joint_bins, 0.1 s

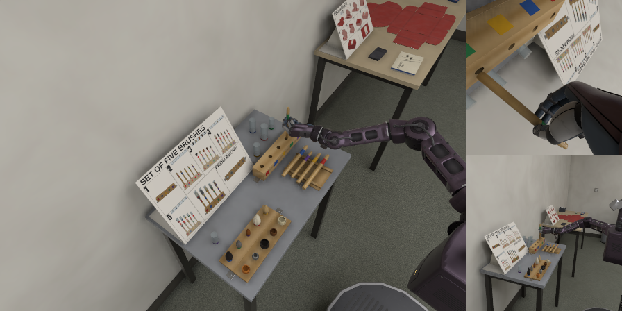R joints 94 37 -118 75 -36 -30 50, 747 -189 166, 93 -37 0, 37 93 -2, 7, tips 11 29 104, 20 49 105, 5 49 106, -9 36 47, -18 35 42. Torso joints 525. Base. Camera 212 546 1058, 49 -40 -77, -69 -72 -7

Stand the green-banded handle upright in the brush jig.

128 128 128 128 128 128 128 0 128 128 128 128 128 128 128 128 128 128 128 128 128 128 128 128 128 128 128
